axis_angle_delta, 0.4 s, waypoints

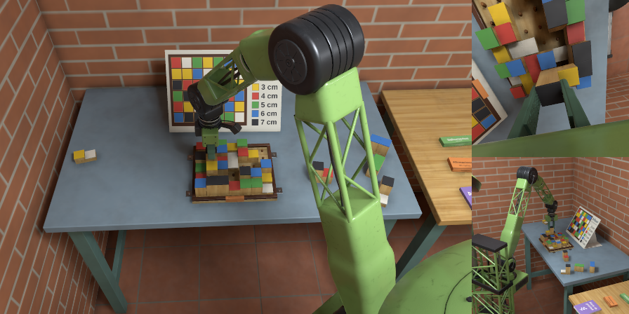R 712 -1 129, 1 0 -100, -82 58 0, 35. Base. Camera -2 470 1074, 52 -41 -75, -62 -79 1

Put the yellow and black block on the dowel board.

position: 0.2 0.3 -1.0; gripper: 0.0
base: 0.0 0.0 0.0
